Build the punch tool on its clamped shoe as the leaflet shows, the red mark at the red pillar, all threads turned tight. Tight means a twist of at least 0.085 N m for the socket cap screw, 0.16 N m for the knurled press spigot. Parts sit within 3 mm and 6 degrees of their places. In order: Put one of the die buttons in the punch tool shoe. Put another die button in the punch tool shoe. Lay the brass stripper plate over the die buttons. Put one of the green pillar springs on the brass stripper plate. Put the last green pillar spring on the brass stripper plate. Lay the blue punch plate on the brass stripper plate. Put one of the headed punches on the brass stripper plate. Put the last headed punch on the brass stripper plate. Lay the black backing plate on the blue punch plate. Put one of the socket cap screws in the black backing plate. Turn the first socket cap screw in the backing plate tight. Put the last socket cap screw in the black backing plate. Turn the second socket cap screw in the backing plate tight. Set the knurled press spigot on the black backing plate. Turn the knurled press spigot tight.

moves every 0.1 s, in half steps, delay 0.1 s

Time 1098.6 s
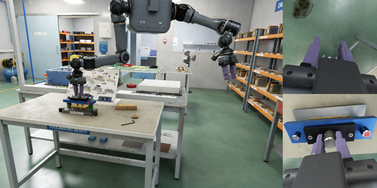C515 R395585545500600500599500489027e463521598 L627543501518595474406508465042e646467585

R500500500500554500500
R500500500500576500500
R500500500500590500500
R500500500500598500500
R498500499500596500500
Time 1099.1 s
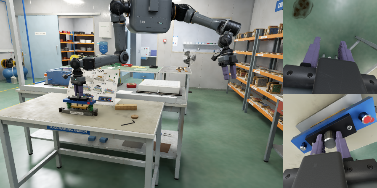C515 R395585545500600500581500441027e461522596 L627543501518595474406508465042e646467585

R500500500501584498500
R500500500500566500500e488500497
R500500500500538500500
R500500500500516500500
hold
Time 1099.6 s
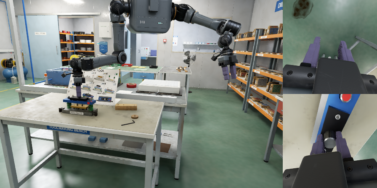C515 R395585545500600500528500404028e458522593 L627543501518595474406508465042e646467585

hold
R500500500500502500510
hold
hold
hold
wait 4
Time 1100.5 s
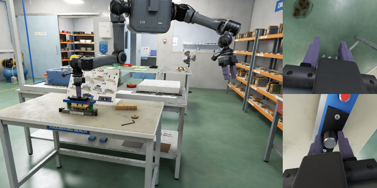C515 R395585545500600500527500404037e458522593 L627543501518595474406508465042e646467585

R498482499e480498528
R496450499e446492568
R487434494501484504540
R468432479499456510540
R454438463498438516529
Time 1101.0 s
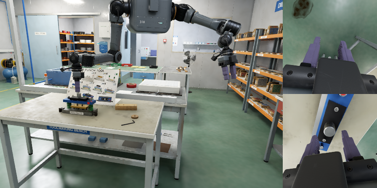C515 R393574543497600500535501406058e448521604 L627543501517595474406508466042e646467585

R447444459495430519500
R452454464493434517500
R462464471493448512500
R476476481494466509500
R490490491
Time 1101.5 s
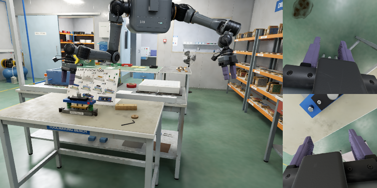C515 R381561534485598489580506440080e445521601 L627543501518595474406508465042e646467585

R499500498499498502500
hold
hold
hold
hold
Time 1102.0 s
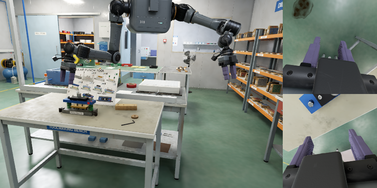C515 R380561533484598488582506443080e446521599 L627543501518595474406508465042e646467585

hold
hold
hold
hold
hold
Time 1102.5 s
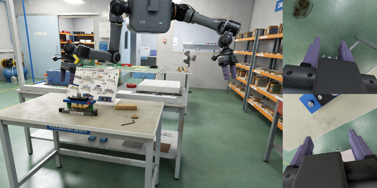C515 R380561533484598488582506442080e446521599 L627543501518595474406508465042e646467585

done
